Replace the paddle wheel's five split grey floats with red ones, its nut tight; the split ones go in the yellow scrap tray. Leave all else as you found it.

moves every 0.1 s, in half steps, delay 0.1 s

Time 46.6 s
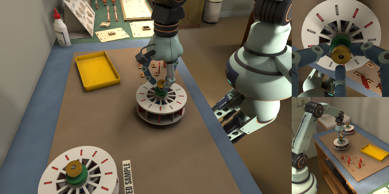C541 R512585365500600499491501600037t500473647i523513646m477513646e573484414

R500500500500618500500
R500500500500608500500
R500500500502562501500
R500500500502522501500
hold
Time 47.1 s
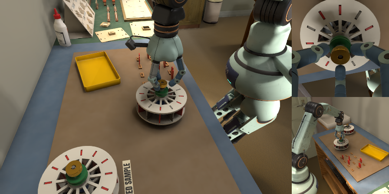C541 R512585365500600500560500580037t500473647i523513646m477513646e573484414

hold
Rt500506500i496498500m504498500
hold
Rt500506500m504498500
Rt500506500i496498500m504498500
Rt500501499i496498500m504498500
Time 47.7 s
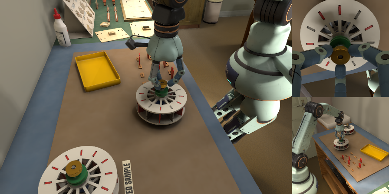C541 R512585365499600500560500580027t500479648i519511647m481511647e573484414

Rt500500499i501500500m504497500
Rt500506498i495497498m504497498
Rt500512496i489494495m510494495
Rt500515494i485492492m513493492
Rt500511495i488493494m510494494
R502500501500488500500
R502500501498446499500m511493495
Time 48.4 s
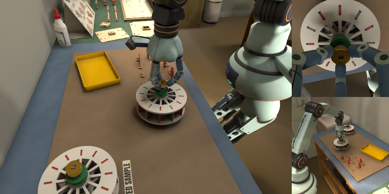C541 R512585365499600500559500581024t500480647i518511646m483510646e573484414

R500500500498404499500t500512495i488492494m512493494
R500500500500386500500t500513494i487491493m514493493
R500500500500384500500t500514494i485490492m516492492
R500498500498382499500
R500498500500382497500i485489492
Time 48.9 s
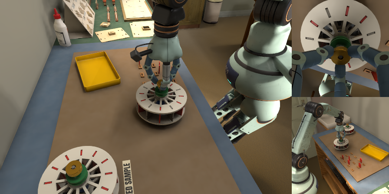C541 R512585365500600499471501596024t500481646i517511646m483510646e573484414

R500500500500382500500
R500500500500382500500
R500498500500382500500
R500500500498382499500
R500500500500380497500
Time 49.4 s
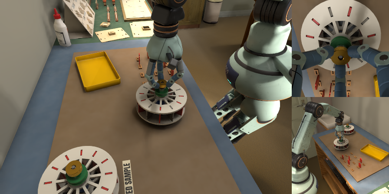C541 R512585365500600500401500516024t500481646i517511646m482510646e573485414

R500498500501382498500
R501498498500382500500
R501500498500382500500
R500500500500382500500
R500500500500380500500
